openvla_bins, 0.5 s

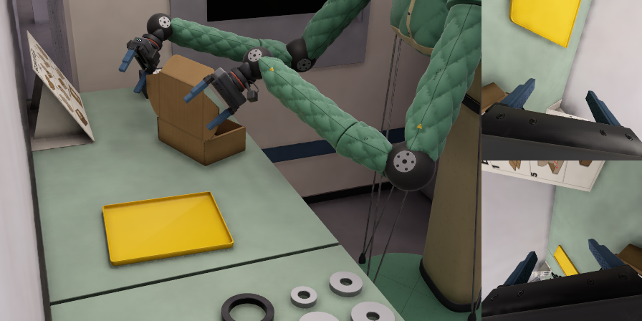R -337 -250 1904, -39 84 -37, 26 49 83, 100. L -111 -131 1682, -77 64 0, -53 -63 -57, 99. Base. Camera 875, 1 -88 -47

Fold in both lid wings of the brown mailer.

140 126 133 128 141 133 231 135 123 138 128 116 122 230 128 128 128
